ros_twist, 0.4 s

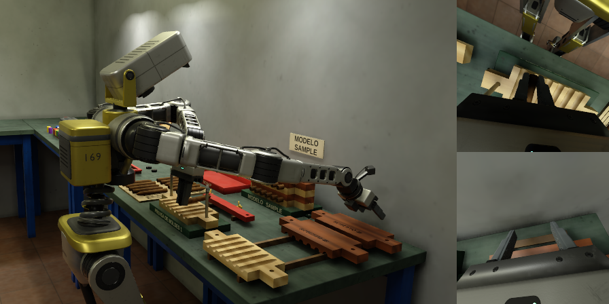R 744 -370 938, 76 0 -65, 0 -100 0, 70. L 227 -42 954, -19 -3 -98, -19 98 1, 17. Base. Camera -403 -1316 1400, 52 83 -19, 85 -53 3

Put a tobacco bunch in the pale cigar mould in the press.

right_twist: {linear: {x: 0.000, y: 0.000, z: 0.000}, angular: {x: 0.00, y: 0.00, z: 0.00}}
right_gripper: {position: 0.070}
left_twist: {linear: {x: -0.035, y: -0.042, z: -0.085}, angular: {x: -0.02, y: 0.00, z: -0.38}}
left_gripper: {position: 0.015}
cmd_vel: {linear: {x: 0.000, y: 0.000}, angular: {z: 0.000}}
